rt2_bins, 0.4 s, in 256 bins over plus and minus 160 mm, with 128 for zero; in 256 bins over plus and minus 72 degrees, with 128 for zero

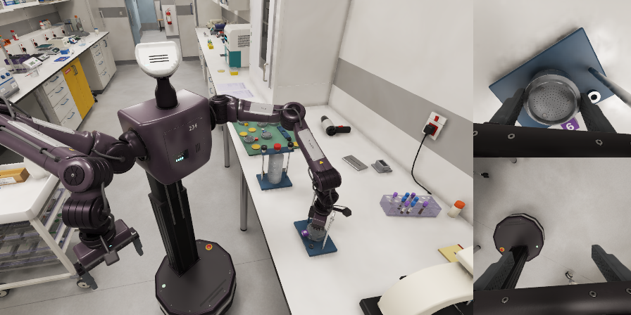R 324 -379 314, 0 0 -100, 0 -100 0, 110. L 575 279 52, 0 0 -100, 31 -95 0, 75. Base. Camera 779 -411 901, -56 58 -59, 73 69 -1

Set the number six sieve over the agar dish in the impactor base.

0 128 128 128 128 128 128 0 128 128 126 128 128 128 95 128 128 128
